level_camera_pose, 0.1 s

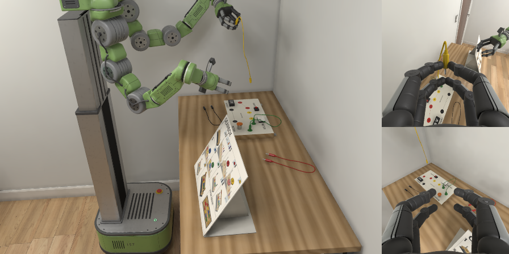R 104 615 1358, 58 53 62, 73 0 -68, 34, tips 18 -25 147, 18 25 147, -18 25 146, -18 -25 146. L 195 451 1723, 40 47 -79, -89 0 -45, 6, tips 18 11 146, 18 -11 146, -18 -5 146, -18 6 145. Base. Camera 980, -2 51 86, 100 5 0
R526654589558553562573500432034t500500500i500500500m500500500r500500500 L549613681540547421411500455006t500500500i500500500m500500500r500500500 B500500500

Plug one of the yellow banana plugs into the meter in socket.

L549613674537547420409500458000t500489495i499515493m500514493r500486493 B502504519
